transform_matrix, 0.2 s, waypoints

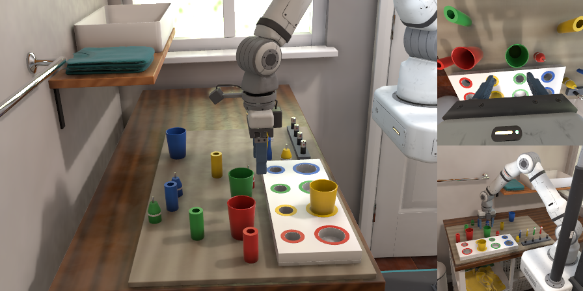R 524 286 127, 0 0 -100, -1 -100 0, 72. Base. Camera 606 1225 570, 0 -92 -40, -100 1 -4
matrix: 1.000 -0.007 -0.001 0.524 -0.007 -1.000 0.004 0.286 -0.001 -0.004 -1.000 0.127; gripper: 0.072
base: 0.000 0.000 0.000

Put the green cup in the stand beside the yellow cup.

matrix: 1.000 -0.008 0.002 0.555 -0.008 -1.000 0.001 0.270 0.002 -0.001 -1.000 0.118
